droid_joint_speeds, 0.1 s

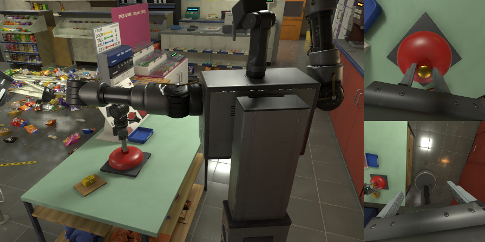R joints 167 -3 -145 86 -29 80 -174, 450 -78 1393, 0 0 -100, 0 -100 0, 110. L joints 99 78 -122 110 -68 -6 -136, 368 532 885, 0 0 -100, -97 -24 0, 41. Torso joints 774. Base. Camera -776 280 1623, 88 -4 -47, -5 -100 -2

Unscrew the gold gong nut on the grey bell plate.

[0.00, 0.00, 0.00, 0.00, 0.00, 0.00, 0.00, 0.00, -0.02, -0.02, 0.03, 0.00, -0.05, 0.02, -0.80, 0.80, 0.000, 0.000, 0.000, 0.00]
